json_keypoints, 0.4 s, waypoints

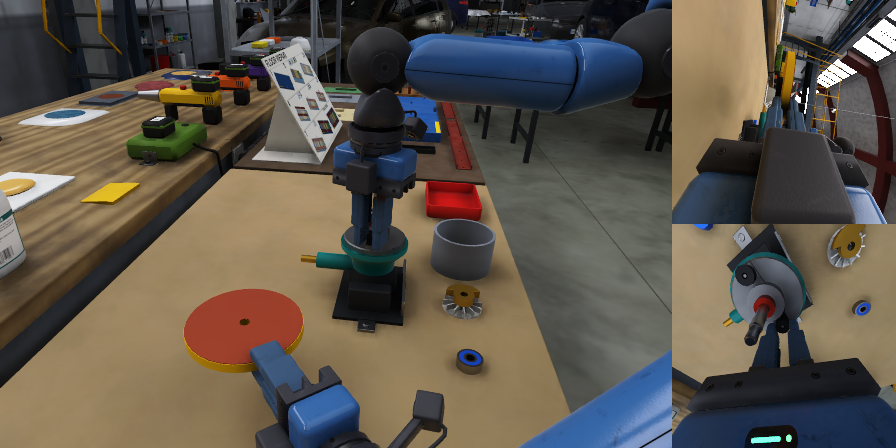R 504 -13 121, 0 0 -100, -99 15 0, 17. L 523 230 95, 80 -59 0, 0 0 100, 10. Base. Camera 336 523 416, 34 -83 -44, -92 -39 1
{"right": {"points": [504.0, -12.9, 241.4, 522.4, -15.4, 121.5, 486.1, -10.1, 121.4]}, "left": {"points": [426.7, 301.3, 94.9, 523.3, 230.1, 110.4, 523.3, 230.0, 80.1]}, "base": [0.0, 0.0, 0.000]}

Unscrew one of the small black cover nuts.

{"right": {"points": [495.9, -15.4, 241.2, 507.6, -4.3, 121.2, 484.4, -26.0, 121.1]}, "left": {"points": [426.7, 301.1, 95.0, 523.2, 230.0, 105.6, 523.3, 229.9, 85.6]}}
